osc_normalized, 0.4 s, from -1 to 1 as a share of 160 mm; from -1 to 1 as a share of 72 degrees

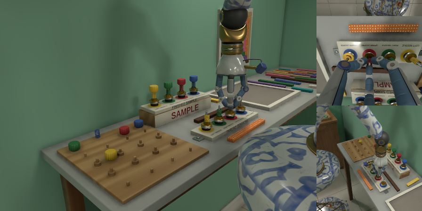R 445 -121 58, -1 -1 -100, 33 94 -1, 10, tips 0 -13 146, 12 6 147, -11 6 146. Base. Camera -80 468 314, 80 -51 -32, -54 -84 -4

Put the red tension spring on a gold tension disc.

[-0.001, 0.000, -0.022, 0.000, 0.000, 0.000, 0.81, 0.000, -0.032, 0.012, 0.036, 0.026, 0.016, -0.050, 0.023, 0.024, 0.000, 0.000, 0.000]
